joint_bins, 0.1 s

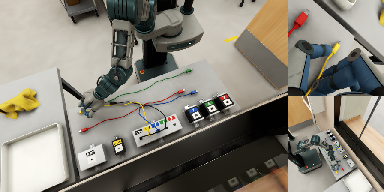R joints 80 -50 44 102 39 6 138, 399 -581 52, -1 -71 -70, -100 2 0, 27, tips 0 -24 157, -17 0 122, 0 22 158, 23 0 94. Torso joints 517. Base. Camera 692 -316 717, -38 7 -92, 27 96 -4

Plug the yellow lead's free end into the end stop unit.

128 130 131 125 127 127 127 42 128 128 128 128 128 128 128 128 128 128 128 128 128 128 128 128
